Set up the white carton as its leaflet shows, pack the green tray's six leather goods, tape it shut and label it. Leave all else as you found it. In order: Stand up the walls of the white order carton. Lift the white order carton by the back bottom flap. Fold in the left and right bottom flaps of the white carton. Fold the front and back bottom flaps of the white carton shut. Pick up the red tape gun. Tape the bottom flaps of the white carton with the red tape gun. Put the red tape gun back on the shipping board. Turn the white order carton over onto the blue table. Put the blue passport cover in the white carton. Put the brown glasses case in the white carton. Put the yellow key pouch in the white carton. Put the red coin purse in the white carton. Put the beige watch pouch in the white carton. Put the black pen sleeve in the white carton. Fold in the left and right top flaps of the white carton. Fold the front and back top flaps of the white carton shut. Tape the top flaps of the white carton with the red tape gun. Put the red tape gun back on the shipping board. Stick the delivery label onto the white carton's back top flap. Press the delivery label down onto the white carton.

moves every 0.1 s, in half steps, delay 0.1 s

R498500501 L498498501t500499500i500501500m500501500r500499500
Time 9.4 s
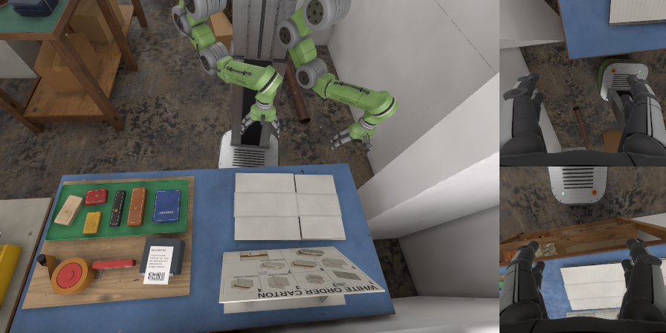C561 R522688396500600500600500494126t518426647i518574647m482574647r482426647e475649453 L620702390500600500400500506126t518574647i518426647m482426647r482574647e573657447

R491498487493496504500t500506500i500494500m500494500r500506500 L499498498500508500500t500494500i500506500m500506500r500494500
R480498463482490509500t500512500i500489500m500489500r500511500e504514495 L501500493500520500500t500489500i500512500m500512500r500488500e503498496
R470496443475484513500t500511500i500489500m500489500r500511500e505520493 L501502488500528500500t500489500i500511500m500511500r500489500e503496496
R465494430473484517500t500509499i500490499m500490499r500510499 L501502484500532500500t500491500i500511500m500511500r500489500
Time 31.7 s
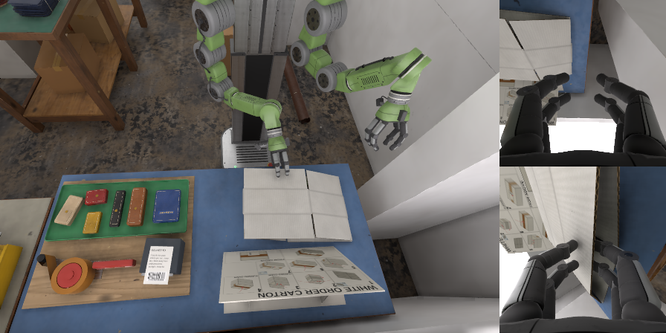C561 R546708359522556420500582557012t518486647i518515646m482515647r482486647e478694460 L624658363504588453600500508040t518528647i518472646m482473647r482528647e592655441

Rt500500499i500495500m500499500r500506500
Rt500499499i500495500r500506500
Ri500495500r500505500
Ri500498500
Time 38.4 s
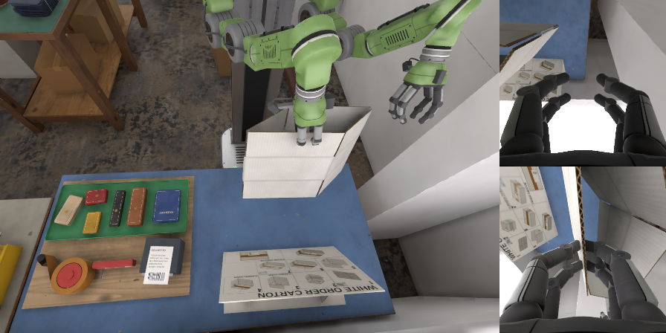C561 R544621339520598493499507600000t518492644i518505645m482508645r482495646e500598403 L622622362503588453600501508040t518528647i518472646m482473647r482528647e589618438

B531460500
B535454499
B537452499
B535455499
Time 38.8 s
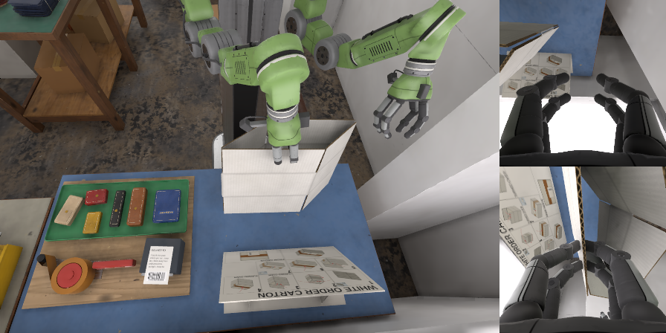C561 R524621321521598494499507600000t518492644i518505645m482508645r482495646e483598387 L602622344504588453600500508040t518528647i518472646m482473647r482528647e571618423

B531461500
B524470500
B515481500
hold
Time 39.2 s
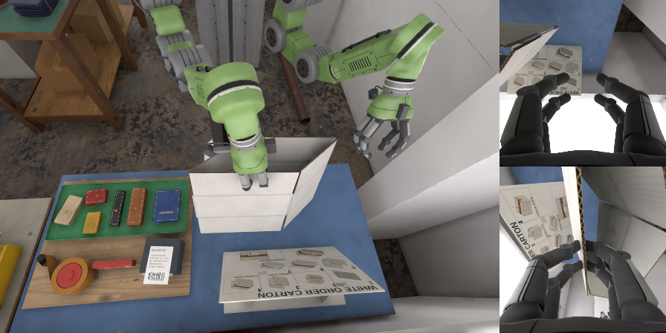C561 R511621310521597494499507600000t518492644i518505645m482508645r482495646e470598376 L589622332504588453600499508040t518528647i518472646m482473647r482528647e559618412

Rt500525484m500465477r500541465
hold
hold
hold
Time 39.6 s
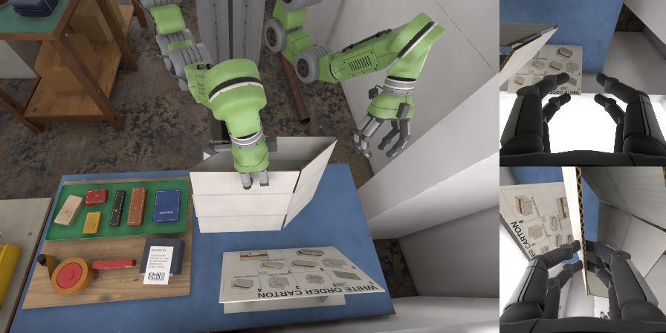C561 R513621312521598493499507600000t518492644i518505645m482508645r482495646e470598376 L592621334503588453600500508040t518528647i518472646m482473647r482528647e559618411

hold
hold
hold
hold
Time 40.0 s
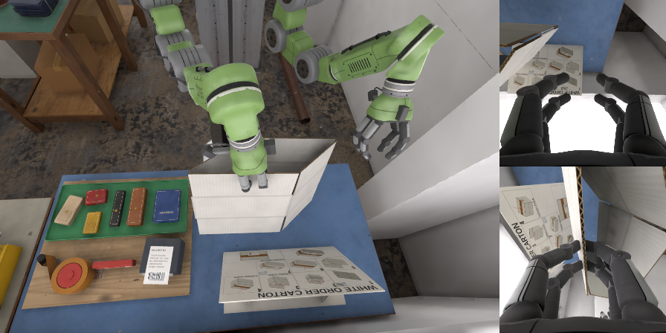C561 R512621310521598494499507600000t518492644i518505645m482508645r482495646e470598375 L590622332504588453600500508040t518528647i518472646m482473647r482528647e559618411

hold
R497498508500502500500
R485508515500510500500i500465475m500465478
R471518527502520499500e483520532
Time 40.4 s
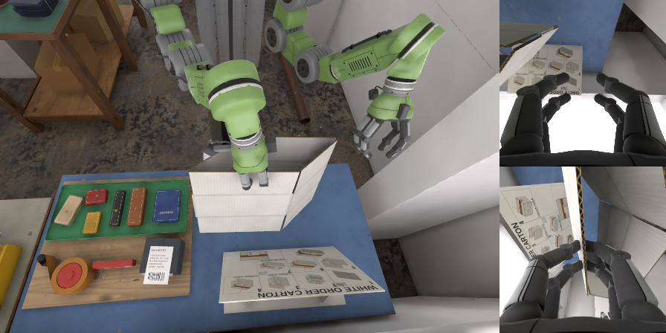C561 R512622312521598493502507600000t518492644i518505645m482508645r482495646e470599377 L591622333504588453600500508040t518528647i518472646m482473647r482528647e559618411

R458528540501528497500e469524553 Le501502497
R450534551501534497500e465530563
R447536557504538498500e465538563
R449536558504540498500e466540561
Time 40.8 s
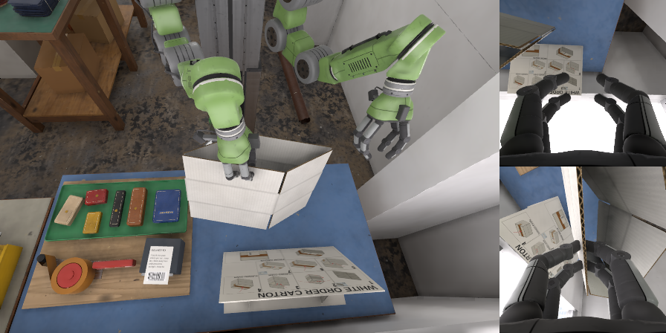C561 R502629321520597488526506596000t518492644i518505645m482508645r482495646e462606390 L590622333504588453600500508040t518528647i518472646m482473647r482528647e559618411

R450538556504540500500
R449538554504538500500
R449538554503538501500
R449538554502538499500 L492500502
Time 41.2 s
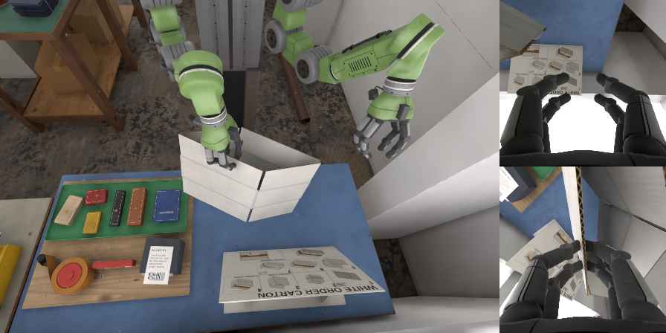C561 R492637332517597484552505585000t518492644i518505645m482508645r482495646e456616403 L591622333504588453600500508040t518528647i518472646m482473647r482528647e559618411

R449538554504538498500 L469504501502500499500
R453536552504540498500e485518531 L441510499504500500500e478512500
R458532545504540498500 L413516498504500500500
R463530537502538499500 L395522494507500501500
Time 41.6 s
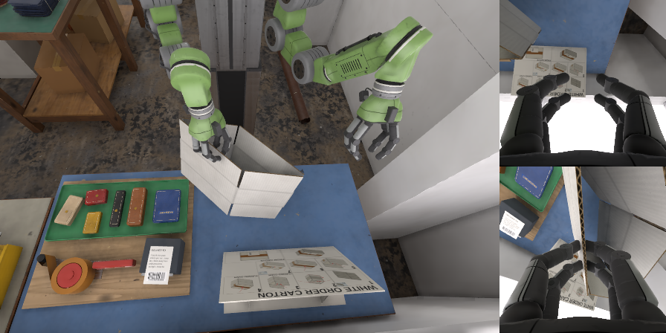C561 R482644342513597481574503567000t518492644i518505645m482508645r482495646e450624415 L580624332504589455600500508040t518528647i518472646m482473647r482528647e554621411

R469526532502538499500 L386526494508500503500
R476522528504538498500 L386524494507500501500
R479520525504538498500 L387526496507500501500
R482516521502540499500 L387526496508500503500
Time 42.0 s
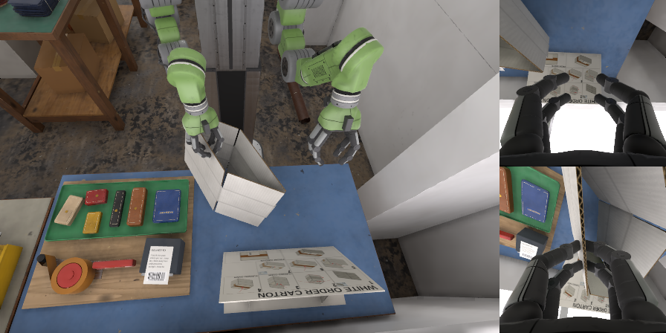C561 R476649348509598480590501543000t518492644i518505645m482508645r482495646e447627423 L556630330504592460600499508040t518528647i518472646m482473647r482528647e545622413

R485516519502540499500 L389524495508500503500
R487516518502538499500 L389524495508500503500
R488522515502534499500m500466478r500542464 L389524495508502503500
R489526513502530499500 L386526494507502501500
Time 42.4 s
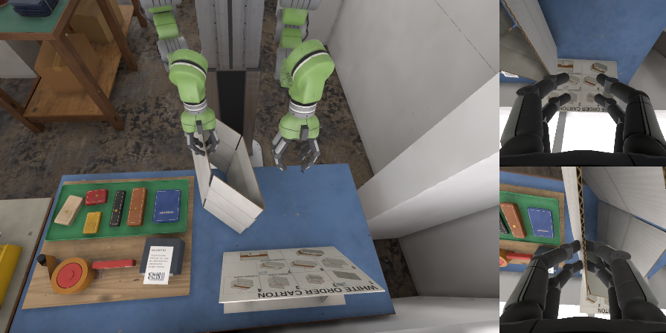C561 R474653351504598479598500520000t518492644i518505645m482508645r482495646e446627426 L535635329503594466600500509040t518528647i518472646m482473647r482528647e540621413

R493528508500520500500 L386524494507500501500
R497526504 L392522496506500503500
R499516503 L408520496506500503500
L431516498
